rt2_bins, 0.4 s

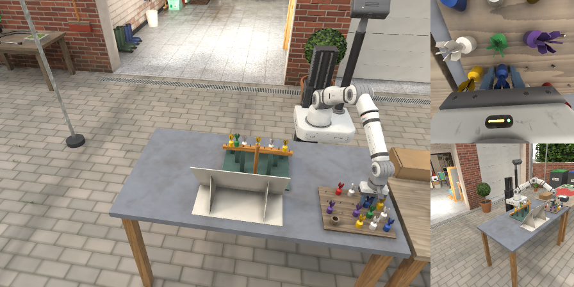R 712 128 31, 0 0 -100, -4 -100 0, 34. Base. Camera 1704 -462 1126, -78 -10 -62, -12 99 -1

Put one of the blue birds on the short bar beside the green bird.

0 128 128 128 128 128 128 215 128 128 128
